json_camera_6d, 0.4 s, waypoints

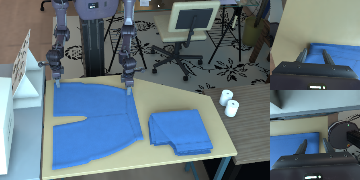R -479 -49 1949, -5 71 70, -17 -70 70, 55. L -44 -1 1929, -5 72 69, 17 69 -70, 54. Base. Camera 1363, 5 -72 -69
{"right": {"position": [-0.479, -0.049, 1.949], "rotation": [-0.985, 0.084, -0.150, -0.166, -0.695, 0.700], "gripper": 0.055}, "left": {"position": [-0.044, -0.001, 1.929], "rotation": [0.985, -0.083, 0.154, 0.169, 0.690, -0.704], "gripper": 0.054}, "base": [0.000, 0.000, 0.000]}

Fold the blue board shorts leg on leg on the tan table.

{"right": {"position": [-0.479, -0.043, 1.955], "rotation": [-0.985, 0.084, -0.150, -0.166, -0.695, 0.700], "gripper": 0.055}, "left": {"position": [-0.044, 0.002, 1.933], "rotation": [0.985, -0.084, 0.151, 0.167, 0.690, -0.704], "gripper": 0.054}, "base": [0.000, 0.000, 0.000]}
